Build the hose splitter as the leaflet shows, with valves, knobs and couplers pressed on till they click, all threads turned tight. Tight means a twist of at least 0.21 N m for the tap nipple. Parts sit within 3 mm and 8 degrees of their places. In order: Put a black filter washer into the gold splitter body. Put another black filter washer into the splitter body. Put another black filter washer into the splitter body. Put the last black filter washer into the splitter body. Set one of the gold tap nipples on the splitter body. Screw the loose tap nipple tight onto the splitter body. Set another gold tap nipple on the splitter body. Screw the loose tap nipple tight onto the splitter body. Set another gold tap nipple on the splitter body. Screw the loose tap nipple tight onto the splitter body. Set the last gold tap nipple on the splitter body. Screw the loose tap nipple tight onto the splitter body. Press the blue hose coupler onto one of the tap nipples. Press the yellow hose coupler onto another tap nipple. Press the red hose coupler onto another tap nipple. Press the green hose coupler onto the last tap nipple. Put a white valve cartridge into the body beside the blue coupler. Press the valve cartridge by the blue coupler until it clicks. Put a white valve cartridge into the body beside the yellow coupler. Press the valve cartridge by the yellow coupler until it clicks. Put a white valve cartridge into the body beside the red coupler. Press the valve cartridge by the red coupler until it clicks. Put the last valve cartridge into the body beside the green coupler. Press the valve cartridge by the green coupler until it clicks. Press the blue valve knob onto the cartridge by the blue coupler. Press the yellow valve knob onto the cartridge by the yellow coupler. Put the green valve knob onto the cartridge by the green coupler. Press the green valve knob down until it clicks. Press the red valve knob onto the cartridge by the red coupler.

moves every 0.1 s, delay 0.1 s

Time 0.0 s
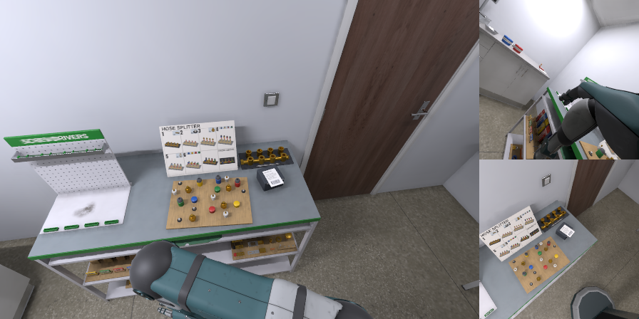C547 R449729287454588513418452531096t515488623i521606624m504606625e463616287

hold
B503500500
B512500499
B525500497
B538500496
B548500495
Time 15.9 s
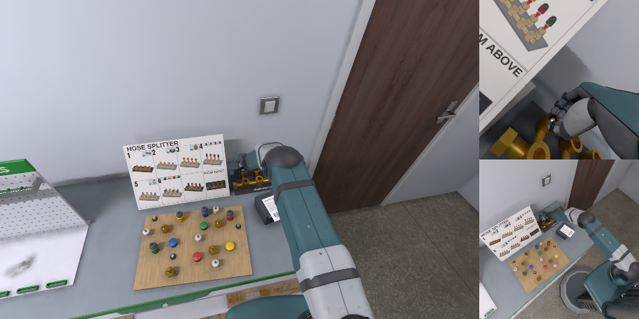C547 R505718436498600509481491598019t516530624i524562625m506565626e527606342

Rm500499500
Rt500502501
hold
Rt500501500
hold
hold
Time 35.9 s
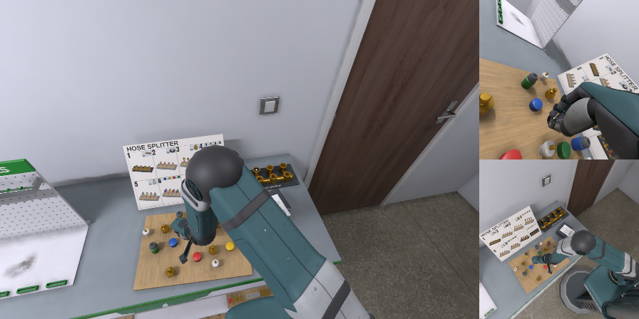C547 R451712351498599511425491566003t515537624i524553625m506556625e491577312

R540499541500512500500i499497499
R540499542500512500500t500509497i499496499m500494497
R541499542500512499500
R540499542500511499500
R541499542501511500500
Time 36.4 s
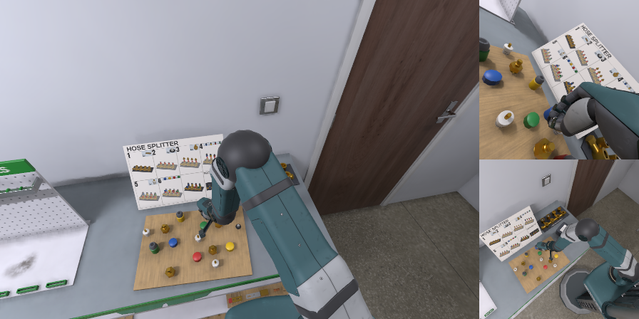C547 R471711372500599510441492581002t515538624i524553625m506556625e503577322

R540499542501511500500
R541499542500511500500
R541499541500511500500
R540498540500510500500
R540498541501509500500
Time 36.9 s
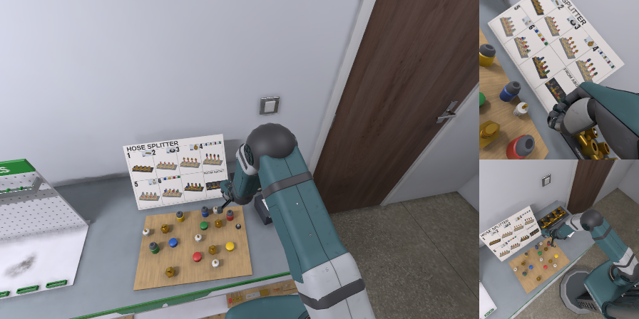C547 R493711395502599510460492591002t515538624i524552625m506556625e518580331

R540498541501509500500
R540499541500509500500
R540499541500509500500
R541499540500508500500
R541498540501508500500
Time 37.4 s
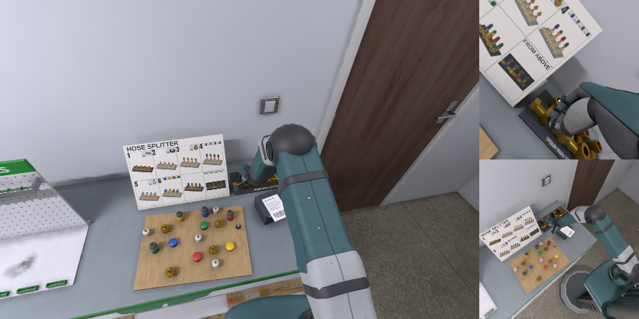C547 R511710414504599510474492596002t515538624i524552625m506556625e527585336

R540498541501507500500
R540499541501507500500
R540499540500507500500
R539499540500507500500
R533502534501505500500
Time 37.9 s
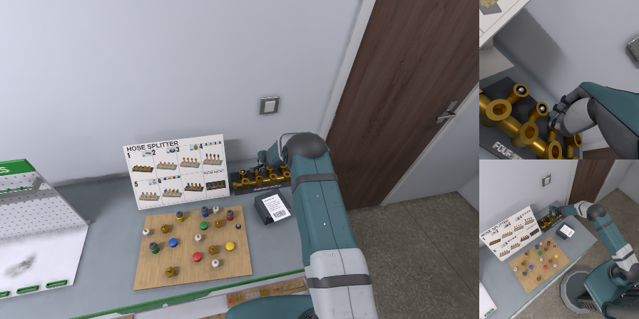C547 R533710437505599509488492599002t515538624i524552625m506556625e540597342

R524510523501503500500
R513512512501502500500
R506507504
R502501501t499505498i500499499
hold
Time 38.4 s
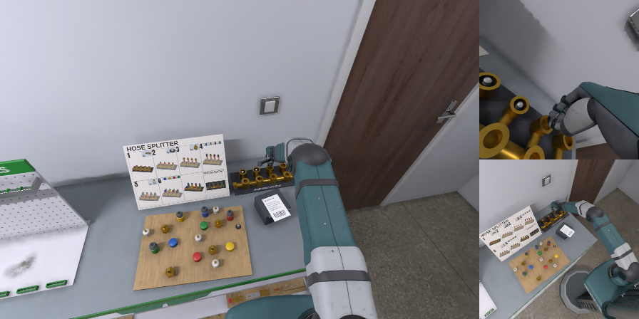C547 R539713443506599509492491599002t515537624i524552625m506556625e543605344

Rm500495498
Rt500506498i499499500
hold
hold
hold
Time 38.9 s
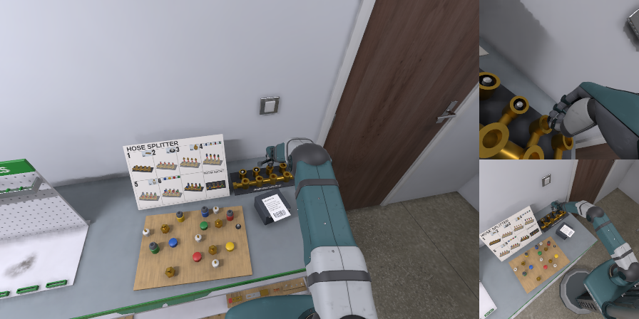C547 R539713444506599509492491599003t515537624i524553625m506556625e543605344

R499506499
R499511498
R499513499
R500510500
R500506500
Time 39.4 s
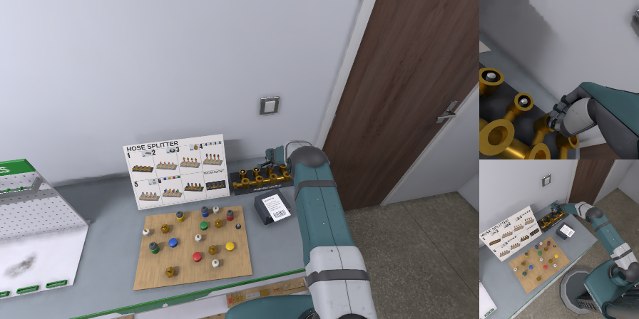C547 R539717443506599509492491599003t515537624i524553625m506556625e543608344

hold
Rt500507498i500497499m500494497
Rt500508498m500493497
Rt500506498m500495497
R500501499t500502499i499500500m500498499
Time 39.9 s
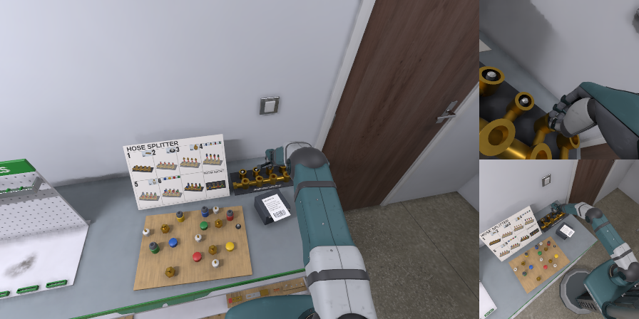C547 R539718443506599510492491599002t515537624i524553625m506556625e543609345

Rt500499500i500502500m500501500
R500500500t500496500i500504500m499503500
Rt500494500i500505500m499505500
Rt500490501i501512500m500508500
Rt500490501i500510500
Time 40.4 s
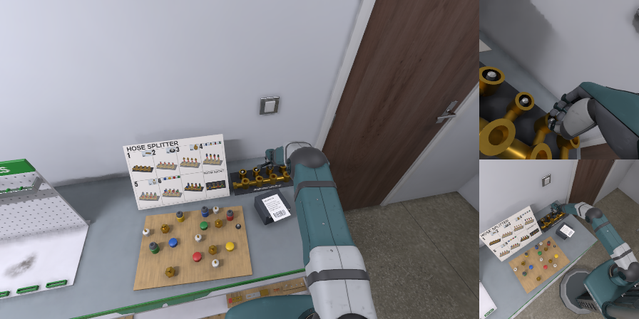C547 R539718443506599509492491599011t515533624i524557625m506561626e543609345

Rt500493501i499506500m501503500
Rt500501500i499501500
hold
hold
hold
